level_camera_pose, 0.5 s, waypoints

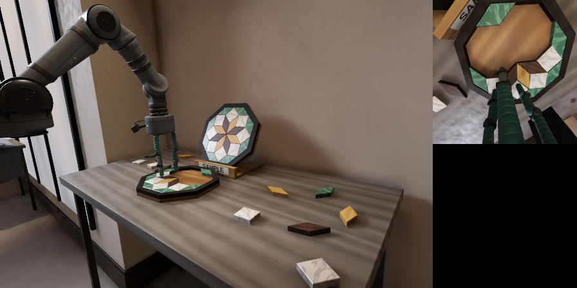R -204 262 851, 1 100 1, 72 0 -69, 56. Base. Camera 317, -1 21 98, 100 6 0
R449565463501600501572500431056 B500500500

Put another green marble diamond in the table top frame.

R432561509509599510587497450056
